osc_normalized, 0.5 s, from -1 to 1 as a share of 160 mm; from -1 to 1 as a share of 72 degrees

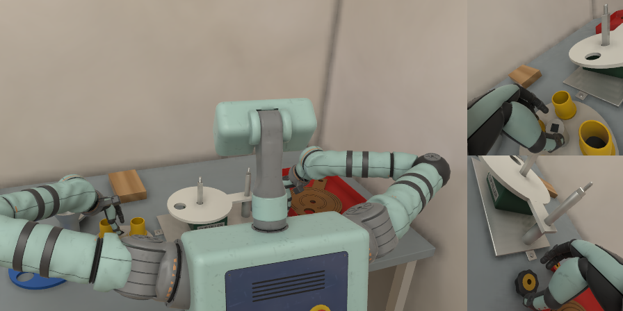R 505 -204 50, 0 0 -100, 83 56 0, 51, tips 13 8 105, 20 71 105, 5 72 105. L 481 252 71, -8 -37 -93, -98 22 0, 24, tips 13 -14 104, 13 -65 105, 5 -37 63. Base. Camera -572 301 812, 84 -28 -45, -29 -95 5

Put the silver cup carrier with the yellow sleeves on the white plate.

[0.000, 0.000, 0.000, 0.000, 0.000, 0.000, -0.26, 0.000, 0.000, 0.000, 0.000, 0.000, 0.000, 0.000, 0.000, 0.000, -0.001, 0.002, -0.165, -0.001, -0.006, -0.007, 0.38, 0.000, 0.000, 0.000, 0.000, 0.000, 0.000, 0.000, 0.000, 0.000, 0.000, 0.000, 0.000]
